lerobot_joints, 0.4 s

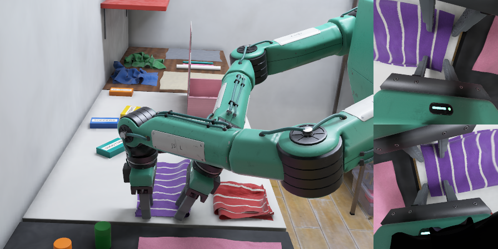R joints 76 -16 -99 60 55 -79 84, 614 223 16, 41 -6 -91, -2 -100 5, 39. L joints 71 32 -80 70 81 -86 -143, 691 222 15, -8 -6 -99, 0 100 -6, 40. Torso joints 617. Base. Camera 611 1064 570, 0 -93 -38, -100 -1 4
{"right_j1.pos": 75.6, "right_j2.pos": -16.4, "right_j3.pos": -98.8, "right_j4.pos": 60.5, "right_j5.pos": 55.0, "right_j6.pos": -78.7, "right_j7.pos": 84.1, "right_grip.pos": 36, "left_j1.pos": 71.2, "left_j2.pos": 31.6, "left_j3.pos": -80.4, "left_j4.pos": 70.1, "left_j5.pos": 80.5, "left_j6.pos": -85.8, "left_j7.pos": -143.0, "left_grip.pos": 36, "t1.pos": 617.2, "forward.pos": 0.0, "left.pos": 0.0, "turn_left.pos": 0.0}

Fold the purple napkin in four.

{"right_j1.pos": 75.5, "right_j2.pos": -16.5, "right_j3.pos": -98.9, "right_j4.pos": 60.0, "right_j5.pos": 55.3, "right_j6.pos": -78.8, "right_j7.pos": 83.5, "right_grip.pos": 23, "left_j1.pos": 71.0, "left_j2.pos": 31.6, "left_j3.pos": -80.5, "left_j4.pos": 70.1, "left_j5.pos": 80.4, "left_j6.pos": -85.6, "left_j7.pos": -142.9, "left_grip.pos": 22, "t1.pos": 616.5, "forward.pos": 0.0, "left.pos": 0.0, "turn_left.pos": 0.0}
